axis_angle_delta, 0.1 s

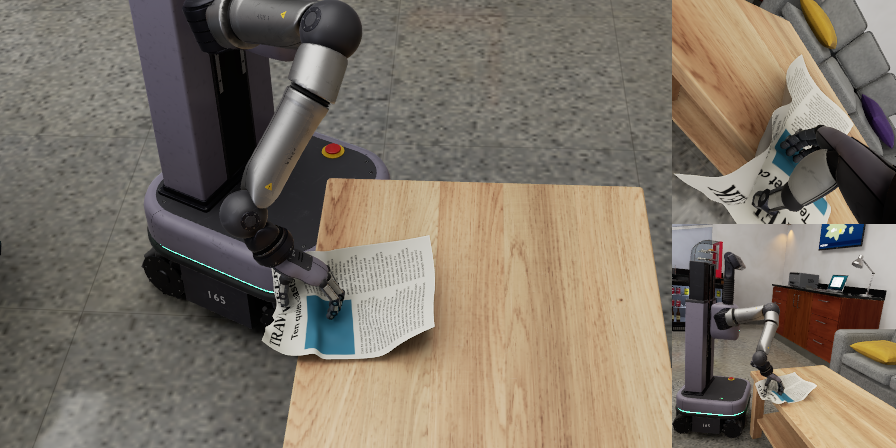R 377 -401 445, -5 -8 -100, 89 44 -8, 61, tips 13 3 105, 18 77 105, 4 77 105, -11 76 102. Camera 1108 -1380 1699, -42 61 -67, 85 53 -5

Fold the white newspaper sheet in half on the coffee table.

position: 0.0 0.0 0.3; rotation: -0.47 0.88 0.00 13.6; gripper: 5.7; thumb: 0.0 0.0 0.0; index: 0.1 -0.4 0.0; middle: 0.0 -0.2 0.1; ring: 0.0 0.0 0.0
